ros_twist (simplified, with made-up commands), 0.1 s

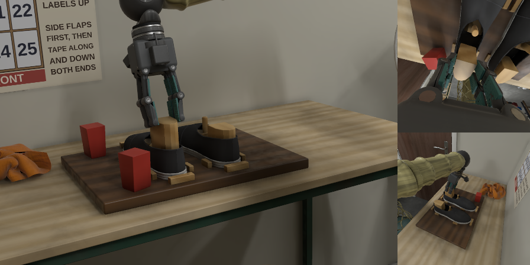R 670 139 138, -30 6 -95, -21 -98 0, 41. Camera -215 736 392, 76 -59 -26, -62 -78 -5

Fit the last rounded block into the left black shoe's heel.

twist: {linear: {x: -0.014, y: 0.003, z: -0.070}, angular: {x: 0.00, y: 0.00, z: 0.00}}
gripper: {position: 0.029}
